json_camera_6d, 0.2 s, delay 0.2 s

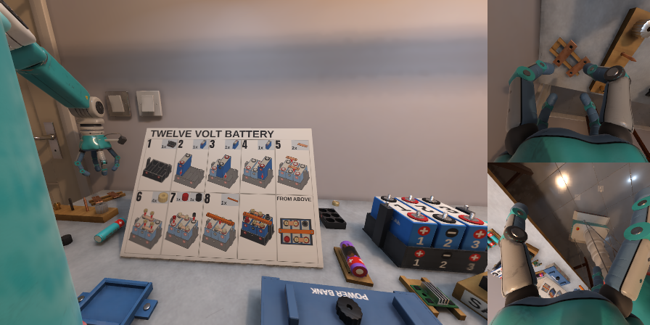R 456 41 -167, 0 97 24, -99 4 -15, 126, tips 0 -75 122, 96 0 108, 0 74 123, -98 0 106. L -511 28 582, 0 97 25, 81 15 -57, 60, tips 0 37 123, 37 0 123, 0 -36 123, -36 0 123. Base. Head 46 14. Camera 283, 0 -97 -25
{"right": {"position": [0.456, 0.041, -0.167], "rotation": [0.157, 0.241, -0.958, -0.988, 0.036, -0.153], "gripper": 0.126, "thumb": [0.000, -0.075, 0.122], "index": [0.096, 0.000, 0.108], "middle": [0.000, 0.074, 0.123], "ring": [-0.098, 0.000, 0.106]}, "left": {"position": [-0.511, 0.028, 0.582], "rotation": [0.589, -0.196, 0.784, 0.808, 0.148, -0.570], "gripper": 0.060, "thumb": [0.000, 0.037, 0.123], "index": [0.037, 0.000, 0.123], "middle": [0.000, -0.036, 0.123], "ring": [-0.036, 0.000, 0.123]}, "base": [0.000, 0.000, 0.000], "head": [0.800, 0.249]}

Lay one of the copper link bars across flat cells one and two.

{"right": {"position": [0.456, 0.041, -0.167], "rotation": [0.157, 0.241, -0.958, -0.988, 0.036, -0.153], "gripper": 0.126, "thumb": [0.000, -0.075, 0.122], "index": [0.098, 0.000, 0.106], "middle": [0.000, 0.076, 0.122], "ring": [-0.098, 0.000, 0.106]}, "left": {"position": [-0.511, 0.044, 0.585], "rotation": [0.587, -0.199, 0.785, 0.810, 0.146, -0.568], "gripper": 0.059, "thumb": [0.000, 0.037, 0.123], "index": [0.036, 0.000, 0.123], "middle": [0.000, -0.037, 0.123], "ring": [-0.037, 0.000, 0.123]}, "base": [0.000, 0.000, 0.000], "head": [0.800, 0.249]}
